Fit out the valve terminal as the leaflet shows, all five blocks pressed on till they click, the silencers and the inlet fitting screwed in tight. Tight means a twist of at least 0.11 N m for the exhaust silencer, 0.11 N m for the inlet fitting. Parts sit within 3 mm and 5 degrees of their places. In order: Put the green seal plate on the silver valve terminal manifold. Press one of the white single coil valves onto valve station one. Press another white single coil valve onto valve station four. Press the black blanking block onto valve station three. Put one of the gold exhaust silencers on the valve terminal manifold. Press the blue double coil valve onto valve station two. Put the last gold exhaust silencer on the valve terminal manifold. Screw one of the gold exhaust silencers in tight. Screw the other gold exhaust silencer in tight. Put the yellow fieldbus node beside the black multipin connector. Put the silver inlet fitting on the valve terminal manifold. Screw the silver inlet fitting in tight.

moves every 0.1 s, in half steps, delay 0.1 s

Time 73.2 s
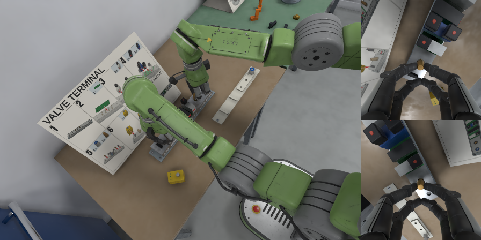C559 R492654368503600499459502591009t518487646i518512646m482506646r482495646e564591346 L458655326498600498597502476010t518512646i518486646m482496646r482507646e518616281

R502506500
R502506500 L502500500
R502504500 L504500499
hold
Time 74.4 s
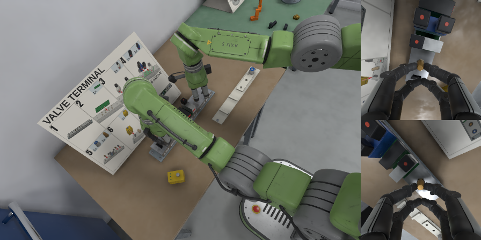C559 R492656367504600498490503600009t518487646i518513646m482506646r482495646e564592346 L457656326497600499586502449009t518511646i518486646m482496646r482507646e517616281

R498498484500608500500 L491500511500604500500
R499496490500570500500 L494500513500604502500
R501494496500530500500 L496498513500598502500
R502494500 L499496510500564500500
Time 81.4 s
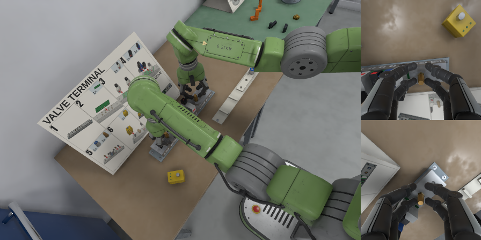C559 R487656371500600500599500513015t518484647i518515647m482516647r482484646e561600348 L462656327500600500428500431015t519516647i518484647m482484646r482516646e521609279

R502498500
Rt500505500i500495500m500495500r500505500 Lt500494500i500505500m500505500r500495500
hold
Rt500506500i500495500m500495500 Lt500494500i500505500r500498500
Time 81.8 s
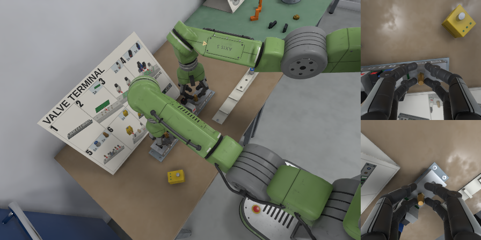C559 R487656371500600500599500512011t518487647i518514647m482514647r482485647e561600348 L462656327500600500428500431011t519513647i518486647m482486647r482515647e521609279

Rt500505500i500495500m500500499r500499500 Lt500494500i500506500m500500499r500501500
Rt500505500i500495500m500500499 Lt500495500i500505500m500500499
Rt500505500i500495500 Lt500496500i500506500
Rt500503498i500495498m500494498r500507498 Lt500496498i500506497m500508498r500491497
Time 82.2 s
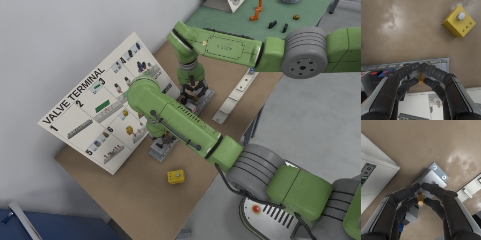C559 R487656371500600500599500512000t518493647i518508647m482514647r482485647e561600348 L462656327500600500428500431000t519506647i518492647m482486646r482515647e521609279

Rt500513492i500481489m500478490r500523489 Lt500486492i500521488m500523490r500476489
R506498499500526502500t500517489i500475484m500472486r500529485 L497498496500526500500t500491494i500514492m500516494r500484493
R514498498500574502500t500510495i500485492m500483492r500518492 L493498493500574500500t500499498i500503498m500505498r500495498
R520498495500610500500t500502499i500496498m500493497r500507497 L487498492500610500500t500500499i500502498
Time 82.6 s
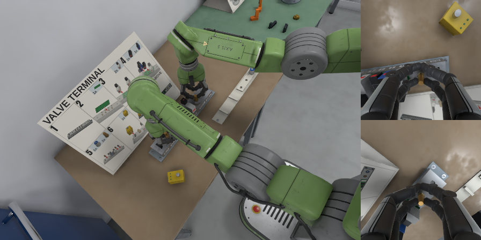C559 R488656371500600500600500500000t518495645i518505645m482512646r482487646e561600348 L462656326500600500420500440000t519505646i518494646m482488646r482513646e521609279

R519498493500624500500t500499500i500499500m500496499r500505499 L483498494500624500500i500501498
R517498490500624500500i500499499 L484498498500626500500i500502499
R514498486500624500500i500499499r500506498 L484498504500626502500m500505498
R512498484498626498500 L485498508502626502500
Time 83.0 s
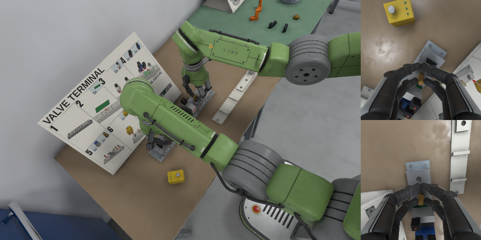C559 R491656369500600501565501424000t518493646i518507646m482513647r482486647e564605347 L458656326501600500403501523000t519506646i518493645m482487646r482514647e519605279

R508500481498626500500 L487498512500624500500
R504500481500626500500t500507496i500490495m500486494r500514494 L490498513500626500500
R499500480500626500500t500520489i500472483m500468482r500531482 L492498515500626502500
R498498484498598500500t500524485i500467477m500462476r500537476 L496498513502598502500t500498499i500503499
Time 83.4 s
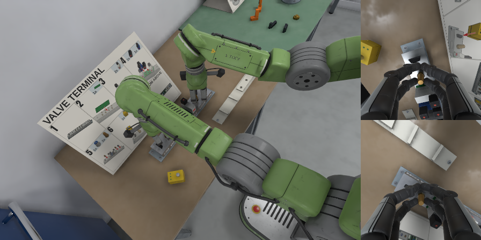C559 R492656365500600500482500402000t518494645i518506645m482513647r482487646e565610345 L455656328501600499456501590000t519506646i518493646m482487646r482513646e516600281

R499498492500552500500t500516491i500477486m500471484r500528484 L499498506500552500500t500497500
Rt501509495i500486493m500480491r500519491
R502498500500502500500t501501498i500496498m500490496r500510496
Rt500497500i500502500m500496498r500504498 Lt500498499i500504499
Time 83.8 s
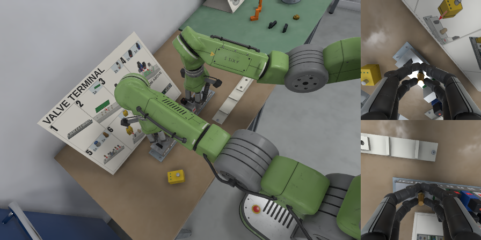C559 R491656364500600500450500413000t518495645i518505645m482512646r482488646e564611345 L455656330501600499489501599000t519506646i518493646m482487646r482513646e516598283

Rt500498500m500495498
Rr500505498
Rt500507497i500491496m500484494r500515494
Rt500520489i500473483m500467481r500533482
Rt500530479i500461468m500454465r500546466
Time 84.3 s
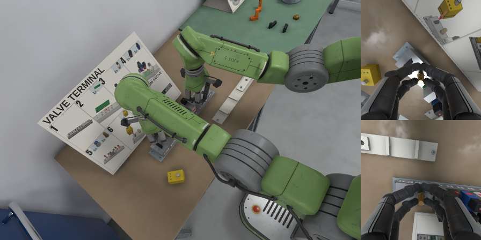C559 R491656364500600500450500414000t518494644i518506644m482513646r482487646e564611345 L455656330500600499489501599000t519506646i518493646m482487646r482513646e516598283

Rt500524483i500466474m500458471r500541471
Rt500517488i500474482m500466479r500534480
Rt500510493i500483490m500474486r500525487
Rt500504497i500492496m500483492r500517493
Rt500497501i500502501m500492497r500507498
Rt500496501i500506502m500495498r500504498
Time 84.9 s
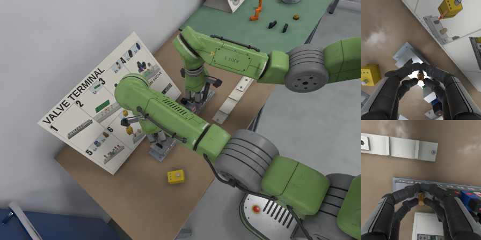C559 R491656364500600500450500413000t518493643i518505643m482512646r482488646e564611345 L455656330500600499489501599000t519506646i518493646m482487646r482513646e516598283

Rt500496501i500505502r500504498
Rt500499500i500502501r500505498
Rt500513494i500482491m500477489r500523489
Rt500526485i500465476m500461475r500539475
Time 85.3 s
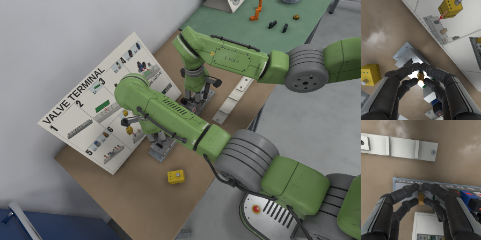C559 R491656364500600500450500413003t518490644i518509645m482513646r482487646e564611345 L455656330500600499488501599000t519506646i518493646m482487646r482513646e516598283

Rt500529480i500461467m500454464r500546465
Rt500522486i500469477m500460473r500540473
Rt500515491i500476485m500467481r500532482
Rt500508495i500485491m500475488r500524488
Rt500502499i500494497m500485494r500515494
Rt500495501i500504502m500494498r500505498
Rt500495502i500506503m500495499r500504499
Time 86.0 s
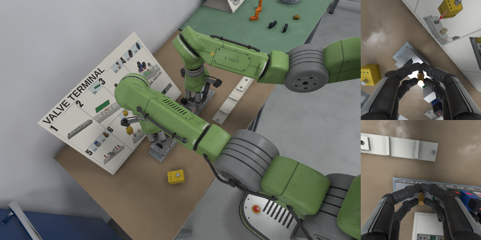C559 R491656364500600500450500413000t518494642i518505643m482512646r482488646e564611345 L455656330500600499488501599000t519506646i518493646m482487646r482513646e516598283

Ri500505502m500495498
Rt500505498i500494497m500486494r500513494
Rt500520490i500473483m500468482r500531482
Rt500530480i500460468m500455466r500545466
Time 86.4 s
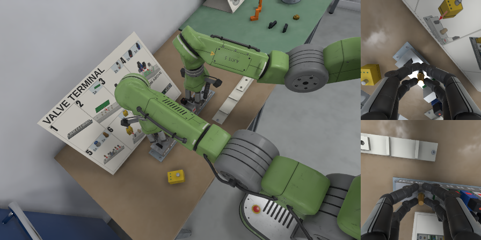C559 R491656364500600500450500413002t518491644i518509645m482513647r482487646e564611345 L455656330500600499488501599000t519506646i518493646m482487646r482513646e516598283

Rt500525483i500466472m500457468r500543469 Lt500498499i500503499
R504498499500498500500t500510493i500481488m500471484r500529484 L502498498500496502500t500502499i500499499m500502499r500498499
R504498503500474500500t500492501i500505501m500493497r500507497 L503498496500474502500t500507500i500494500m500499500r500501500
R506498511500430500500t500483504i500516505m500504501r500496501 L505498489500430500500t500509500i500492500m500498500r500502500
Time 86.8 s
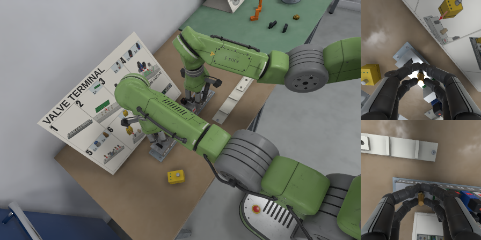C559 R492656364500600500450500413000t518495642i518505642m482512646r482488646e564611345 L455656329500600499488501599000t519507646i518493646m482487646r482514646e516598282

R506498515500392500500i500517505r500496501 L508500485500392500500t500507501i500493501m500498500
R502500518500378500500t500491503i500512504m500503501 L512500484500376500500r500501500
R500500518500376500500t500499501i500503501m500502500 L516500486500374500500
R496498517500376500500t500502500i500499500m500501500 L519498489500376500500
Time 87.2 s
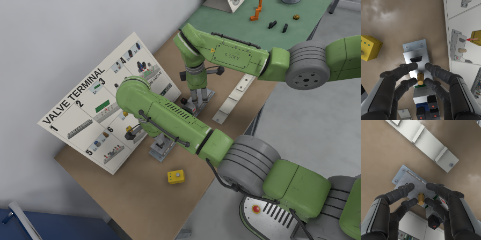C559 R492656367500600500512500401024t518479646i518520647m482515647r482485647e565609346 L456656327500600500431500572014t519515646i518485646m482484646r482515646e517602281

R492498515500374500500i500498500m500500499 L521498493500376500500
R488496514500374502500t500502500i500498500m500499500 L522500497500376500500
R487498510500376502500i500498500 L521498503500376500500
R485498506500376502500t500502501 L519498508500376498500
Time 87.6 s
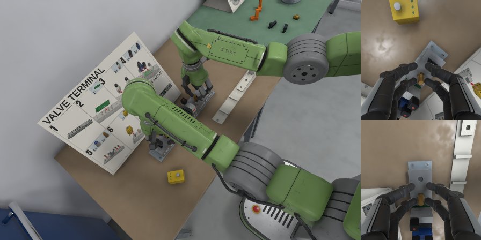C559 R490656370501600500584499446021t518481646i518518647m482516646r482484647e563604347 L459656326500600500400500492014t519515647i518485647m482484646r482516646e520608279

R486498502500398502500 L515498506500398498500
R494498499500442502500i500499500 L509498505500442500500
Rt500501500 L506500501
R504498499
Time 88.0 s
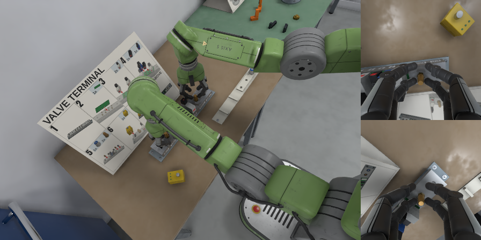C559 R487656371500600500600500509018t518483647i518517647m482515647r482484647e561601348 L462656327500600500426500433014t519515647i518485647m482484646r482516646e521611279

Rt500501500i500499500
hold
hold
hold
hold
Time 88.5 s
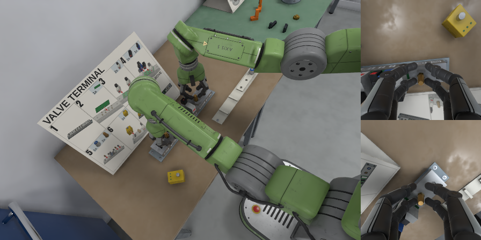C559 R487656371500600500599500512016t518484647i518516647m482515647r482484647e561601348 L462656327500600500428500431014t519515647i518485647m482484646r482516646e521611279

Rt500505500i500494500m500494500r500505500 Lt500495500i500505500m500504500r500495500
L502500500
Rt500505500i500494500m500494500r500505500 Lt500495500i500505500m500504500r500498500
Rt500505500i500494499m500499499r500500499 Lt500495500i500505500m500499500r500501500
Rt500505500i500494499r500500499 Lt500495500i500505500
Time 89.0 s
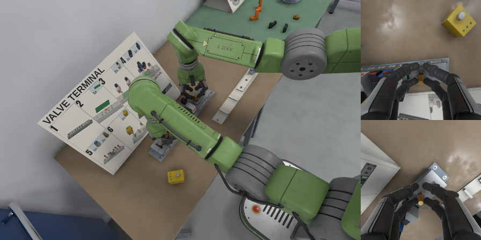C559 R487656371500600500599500512004t518490647i518510647m482513648r482486648e561601348 L462656327500600500428500431004t519510647i518490647m482486647r482514647e521611279

Rt500505500i500495500 Lt500495500i500505500
Rt500506497i500490496m500486495r500513496 Lt500494497i500510495m500512496r500488495
Rt500517489i500475484m500470484r500530485 Lt500483490i500525484m500528486r500471485
R506498499502522500500t500514492i500479487m500474488r500525489 L500498498500522500500t500487492i500521488m500523489r500476489
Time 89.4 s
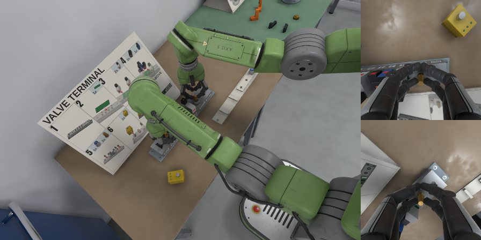C559 R487656371500600500599500512000t518494646i518506647m482512647r482487647e561601348 L462656327500600500428500431000t519506646i518494646m482487646r482514646e521611279

R512498498502568500500t500506497i500490495m500485494r500514495 L493498493500568500500t500495496i500509495m500512495r500487495
R518498496500608500500t500499500i500499499m500493498r500506498 L487496492500608500500t500501500i500500499m500504499r500495499
R519498493498624500500i500499499 L483498494500624500500
R517500490498626500500t500500499i500499499 L484498498500626500500
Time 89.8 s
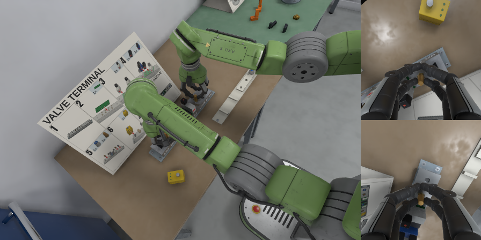C559 R489656370500600500592500461000t518493646i518506646m482513647r482487647e562603347 L460656326501600500403501476000t519507646i518494645m482487646r482514647e520609279

R514500486500626500500 L482498502500626502500t500499499r500494498
R512500482500626500500 L485498506500626502500t500488493i500517491m500521490r500478490
R508500483500626498500r500506498 L485498510500624502500t500476485i500533477m500537476r500462476
R504500481498626498500i500498499 L490498513500624500500t500472480i500539469m500544468r500456467
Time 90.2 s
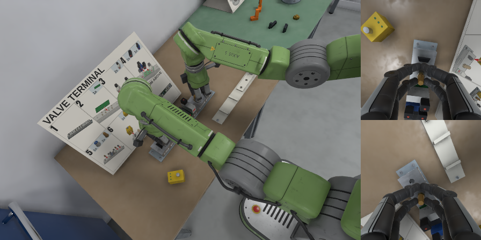C559 R492656367500600500528500404000t518492645i518506646m482513647r482487647e565608346 L456656326500600500420501560000t519506645i518495644m482488646r482513647e518605280

R500500482500626500500 L492498515500626500500t500479486i500530478m500536476r500463476
R498500484500602500500t500502500 L496498513502604500500t500486491i500522486m500528484r500471484
R499500492500556500500 L499498508502558502500t500493495i500513493m500520491r500480491
R502500498t500503500i500497499 L500498502t500500499i500503498m500510496r500490496
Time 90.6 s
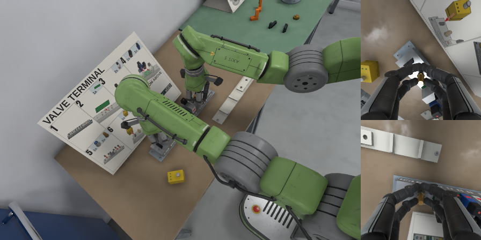C559 R492656364500600500457500410000t518492646i518506645m482513647r482487647e564611345 L455656329501600499480501598000t519505644i518496644m482488646r482512646e516600282

R502500500500502500500 Lt500504501i500496502m500504499r500496499
Rt500502499 Li500496501
Li500497501r500495498
Lt500488494i500516491m500523489r500477489
Lt500475485i500534476m500539475r500461475
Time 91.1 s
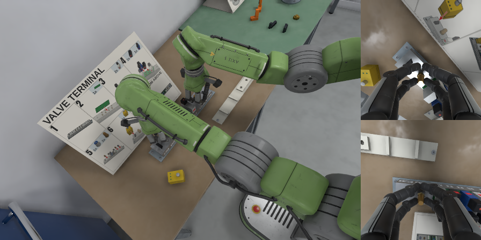C559 R491656364500600500450500413000t518493646i518506646m482513647r482486647e564611345 L455656329500600500488500599001t519509645i518492645m482487647r482513647e516600282

Lt500471479i500539467m500546464r500454464
Lt500477485i500531476m500540472r500459472
Lt499484489i500523484m500533480r500467480
Lt499490494i500515491m500525487r500475487
Lt500497498i500506497m500516493r500484493
Lt500504501i500496502m500506498r500494498
Lt500505502i500494503m500504499r500496499
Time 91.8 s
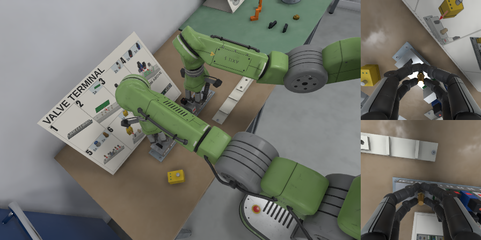C559 R491656364500600500450500413000t518493646i518506646m482513647r482486647e564611345 L455656329500600500488500599000t518507643i518496643m482488646r482512646e516600282

Lt500504501
Lt500490495i500513493m500521490r500479490
Lt500476486i500532477m500537476r500463476
Lt500470480i500539467m500546464r500454464
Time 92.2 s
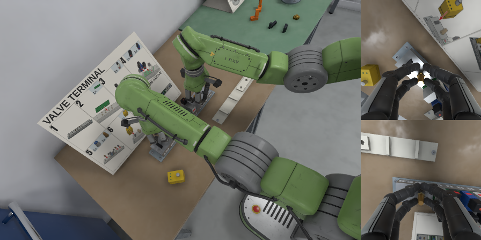C559 R491656364500600500450500413000t518493646i518506646m482513647r482486647e564611345 L455656329500600500488500599000t518509643i518493644m482487646r482513646e516600282

Lt500477485i500532475m500542470r500458470
Lt500484490i500525483m500534479r500466479
Lt500490494i500517490m500526486r500474486
Lt500497498i500508496m500517492r500482492
Lt500504501i500498501m500508497r500492497
Lt500506502i500494503m500504499r500496499
Li500494503
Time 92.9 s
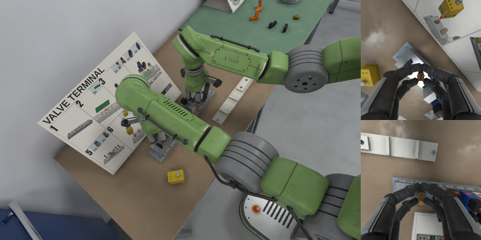C559 R491656364500600500450500413000t518493646i518506646m482513647r482486647e564611345 L455656329500600500488500599000t518508642i518495643m482488646r482512646e516600282

Lt500494497i500508496m500517493r500483493
Lt500478489i500529482m500534480r500466480
Lt500469480i500540467m500546465r500454465
Lt500475484i500533474m500543469r500457469
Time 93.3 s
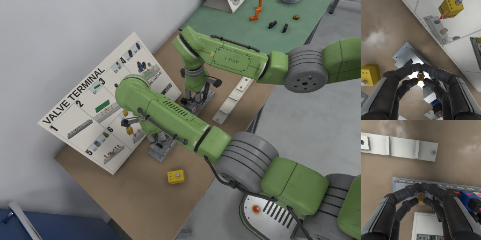C559 R491656364500600500450500413000t518493646i518506646m482513647r482486647e564611345 L455656329500600500488500599000t518507642i518496642m482488646r482512646e516600282

Rt500501499i500498499m500493497r500506498 Lt500480487i500529478m500539473r500461473
R502500500500498500500t500497500i500502500m500497498r500503499 L500498498500496500500t500494495i500513492m500524487r500475487
R505500505500470500500t500493501i500507501m500501499r500499500 L501498494500470500500t500511502i500491503m500504498r500496498
R506498511500426500500t500492501i500509501m500502500r500498500 L502498488500424500500t500517504i500482505m500496501r500504501
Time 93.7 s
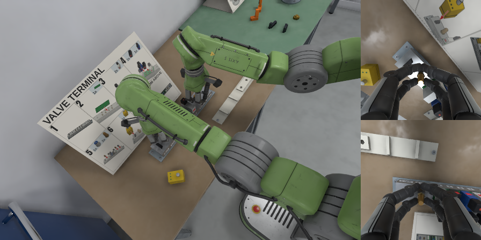C559 R491656364500600500452500412000t518491646i518507646m482513647r482486647e564611345 L455656329500600500486500599000t518506642i518496642m482488646r482512646e516600282

R506498515500390500500m500502500 L508498483498390500500m500496501
R502498518500378500500t500498500 L512498484498376500500t500507502i500489503r500503500
R498498518500376500500e497488508 L517498488500376500500t500500501i500498501r500502500e511516492
R496498517500376500500 L519500489500376500500t500498501i500501500r500501500
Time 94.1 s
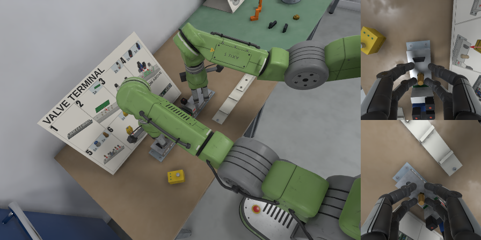C559 R492656367500600500525500403015t518484647i518515647m482516647r482485647e565609346 L456656327500600500422500562026t518521646i518479647m482484647r482516647e517604281

R492498515500376500500 L521498493500376500500t500497501i500503500m500500499r500499500
R487498512500376502500 L522500499500376500500r500499500
R485498508500376502500 L521500503500376500500t500498500i500502500
R484498504500374502500 L519498508500374498500i500502500
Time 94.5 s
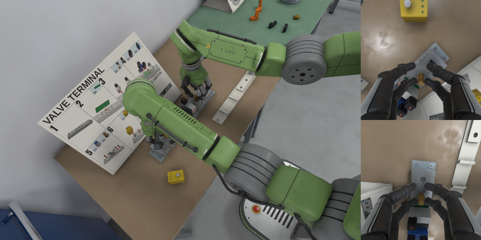C559 R489656370500600500591500458015t518485647i518515647m482516647r482485647e563606348 L460656326500600501402500480021t518518647i518482647m482484646r482516647e520608279

R488498502502402502500 L515498506500402498500t500499500m500500501
R496498501502448502500 L509498505500450500500t500499500
R502498500e498484500 L504500501500486500500t500499500e498504502
Re498488502 Lt500499500
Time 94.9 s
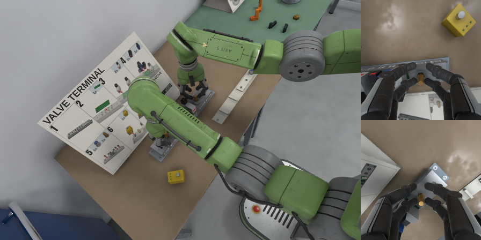C559 R487656371500600500599500512015t518485647i518515647m482516647r482485647e561603348 L462656327500600501427500431018t518517647i518483647m482485647r482516647e521611279

Lt500499500i500501499
Lt500499500
Rt500505500i500495500m500494500r500506500 Lt500495500i500506500m500505500r500495500
Li500505500
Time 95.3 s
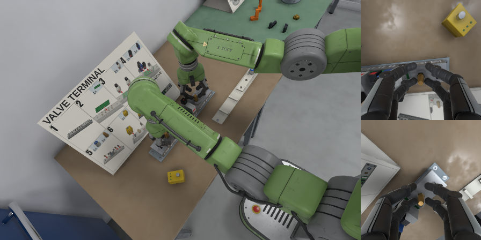C559 R487656371500600501599500512015t518485647i518515647m482516647r482485647e561601348 L462656327500600501428501431016t518516647i518484646m482485647r482515647e521612279

Rt500505500i500495500m500494500r500506500 Lt500495500i500505500m500503500r500495500
Rt500505500i500495500m500499499r500501499 Lt500495500i500506500m500500499r500500499
Rt500505500i500495500 Lt500495500i500505500
Rt500505500i500495500 Lt500495500i500505500r500500499
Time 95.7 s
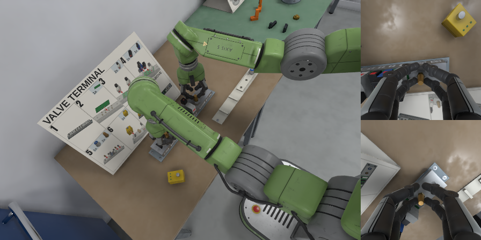C559 R487656371500600501599500512002t518492647i518509647m482514648r482486648e561601348 L462656327500600501428500431002t518509647i518491647m482486647r482514647e521612279

Rt500503499i500495498m500491497r500509497 Lt500500499i500502499m500503499r500498499
Rt500513493i500480489m500475489r500525489 Lt500492495i500513493m500515494r500485494
R506498499500526500500t500517489i500474484m500470484r500531484 L499498496500526500500t500481488i500529481m500531483r500469483
R514498498500574500500t500510494i500484491m500480491r500521491 L493498493500572500500t500477486i500533477m500536478r500464478
R519498493500610500500t500501498i500496497m500490496r500510496 L487496492500610500500t500484492i500524486m500527486r500473486
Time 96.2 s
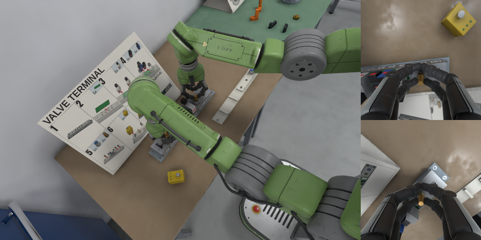C559 R487656371500600501600500506000t518495646i518506646m482512647r482488647e561602348 L462656327500600500424501435000t518506645i518495645m482488646r482513646e521612279

R521498491500624500500t500499500i500499499m500493498r500507498 L485496494500624500500t500492496i500513493m500518492r500483493
R519498487498626500500i500500499 L484496498500626502500t500499499i500503498m500508497r500493498
R514500484498626500500r500508497 L484498502500626502500t500502500i500499500m500504499r500496499
R512500482500626500500t500501499 L485498506500626502500
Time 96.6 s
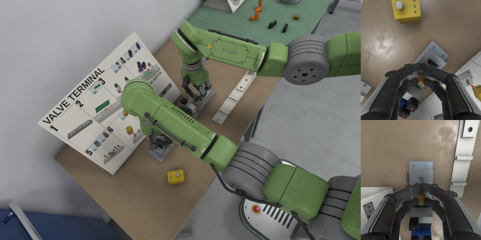C559 R491656369500600500573500431000t518493646i518507645m482513647r482487648e564606347 L458656326501600500401501511000t518506645i518495645m482487646r482513646e519607280

R508500481500626498500t500506496i500490495m500484493r500516493 L487498510500626500500m500505498
R503500479498626500500t500519488i500472483m500466480r500534480 L490500513500626500500t500494497i500509495m500514494r500487494e487468512
R499500480498624500500t500523486i500467478m500461474r500540474 L492498517502624500500t500481489i500526483m500531482r500469482
R498498484500598500500t500515491i500477486m500469483r500531482 L498498514502598500500t500471480i500539468m500545467r500455467
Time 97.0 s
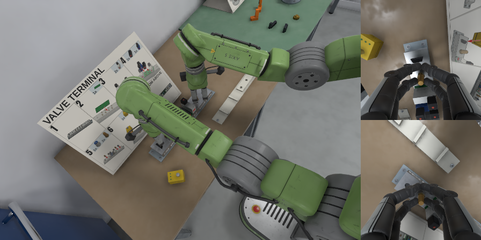C559 R492656366500600500492500400000t518495644i518505644m482512647r482488647e565610345 L455656328501600499446501584000t518508645i518494645m482487646r482513646e516602282

R499498492500552500500t500508496i500487493m500479490r500522490 L501498506502552502500t500477484i500533475m500540473r500461474
Rt500501499i500497498m500488495r500513495 Lt500484489i500524484m500532481r500469482
Rt500497501i500502501m500494498r500507498 Lt500491494i500516491m500524488r500477489
Ri500502501 Lt500498498i500506497m500514494r500486495
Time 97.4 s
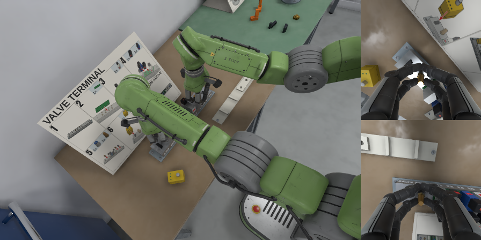C559 R491656364500600500450500414000t518494644i518505644m482512647r482487647e564611345 L455656329500600500489500599000t518505643i518496643m482488646r482512646e516600282

Rr500508497 L502498500t500504501i500496502m500504499r500496499
Rt500507496i500490495m500482492r500518492 L502498500i500495502
Rt500520488i500472482m500465479r500536478
Rt500528480i500462469m500454465r500547464 Lt500492496i500510494m500518492r500483492
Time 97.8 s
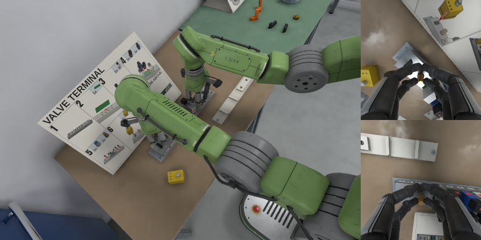C559 R491656364500600500450500413000t518493645i518506645m482513647r482487647e564611345 L455656330500600500488500599000t518510644i518494645m482487647r482513647e516600282

Rt500521487i500471479m500461475r500540474 Lt500479488i500529480m500535479r500466479
Rt500514492i500480487m500469483r500532482 Lt500471480i500539467m500546464r500454465
Rt500507496i500489494m500478490r500523489 Lt500476485i500533475m500542470r500458471
Rt500500499i500498499m500487495r500513494 Lt500483490i500525483m500535479r500466479
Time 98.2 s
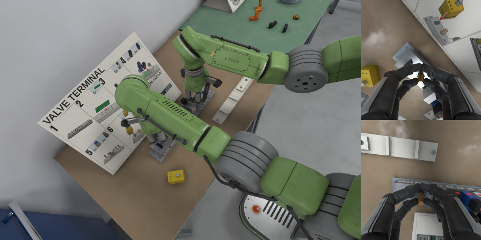C559 R491656364500600500450500413000t518494643i518504643m482512647r482488647e564611345 L455656329500600500488500599000t518505642i518496642m482488646r482512646e516600282

Rt500496501i500504502m500494498r500507498 Lt500490494i500517490m500527486r500474486
Rt500496501i500504502m500493498 Lt500497498i500508496m500518492r500483492
Lt500504501i500498501m500508497r500492497
Rt500508497i500489495m500481492r500520491 Lt500506502i500494503m500504499r500496499
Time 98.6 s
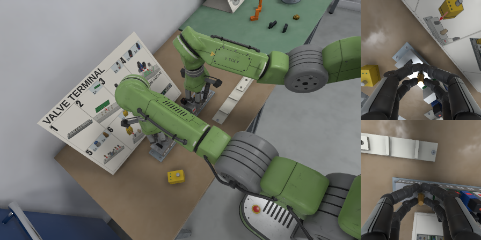C559 R491656364500600500450500413002t518490644i518508645m482513647r482487648e564611345 L455656329500600500488500599000t518507643i518496643m482488646r482512646e516600282

Rt500522488i500471480m500464477r500538477
Rt500531479i500460466m500452462r500549461 Lt500493497i500509496m500517492r500483493
Rt500525483i500466473m500456467r500545466 Lt500478488i500529481m500535479r500466480
Rt500518488i500474481m500463476r500538475 Lt500469480i500540466m500546464r500454465
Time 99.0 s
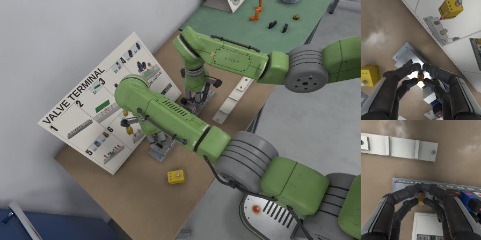C559 R491656364500600500450500413000t518495643i518504643m482511646r482488647e564611345 L454656329500600500488500599000t518508643i518495643m482487646r482512646e516600282

Rt500511493i500482489m500470484r500530483 Lt500476484i500533473m500543469r500458469
Rt500505497i500491495m500479490r500522490 Lt500483489i500526482m500536478r500465478
Rt500498500i500500501m500489495r500512495 Lt500490493i500518489m500528485r500473485
Rt500495502i500506503m500494498r500507498 Lt500496498i500509496m500519492r500482492
Rt500495502 Lt500503501i500499501m500509497r500491497
Rt500497501i500504501 Lt500506503i500493504m500504499r500496499
